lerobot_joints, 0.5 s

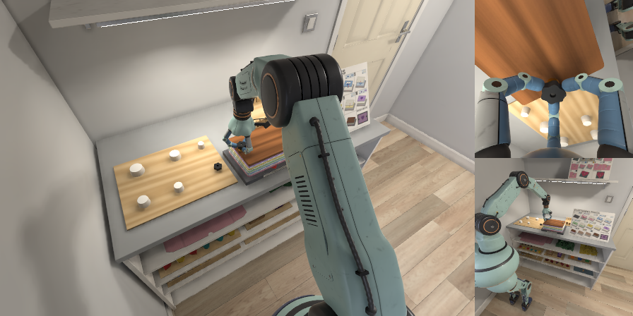R joints 12 42 76 2 56 -134, 589 -121 972, 1 0 -100, -52 86 0, 29, tips 0 -24 132, 19 11 132, -19 11 132. Torso joints 308. Base. Head -27 46. Camera 42 174 1561, 62 -31 -72, -45 -89 0
{"j1.pos": 11.6, "j2.pos": 42.2, "j3.pos": 75.7, "j4.pos": 1.6, "j5.pos": 56.2, "j6.pos": -133.6, "grip.pos": 21, "thumb_x.pos": 0.0, "thumb_y.pos": -24.2, "thumb_z.pos": 131.8, "index_x.pos": 19.0, "index_y.pos": 10.9, "index_z.pos": 132.0, "middle_x.pos": -19.1, "middle_y.pos": 11.1, "middle_z.pos": 131.7, "t1.pos": 307.6, "forward.pos": 0.0, "left.pos": 0.0, "turn_left.pos": 0.0, "pan.pos": -26.9, "tilt.pos": 46.2}

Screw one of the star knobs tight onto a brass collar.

{"j1.pos": 11.7, "j2.pos": 42.2, "j3.pos": 75.6, "j4.pos": 1.8, "j5.pos": 56.3, "j6.pos": -74.1, "grip.pos": 10, "thumb_x.pos": 0.0, "thumb_y.pos": -18.8, "thumb_z.pos": 128.9, "index_x.pos": 10.6, "index_y.pos": 6.3, "index_z.pos": 126.5, "middle_x.pos": -9.6, "middle_y.pos": 6.1, "middle_z.pos": 126.2, "t1.pos": 307.6, "forward.pos": 0.2, "left.pos": -0.2, "turn_left.pos": 0.0, "pan.pos": -26.9, "tilt.pos": 46.3}
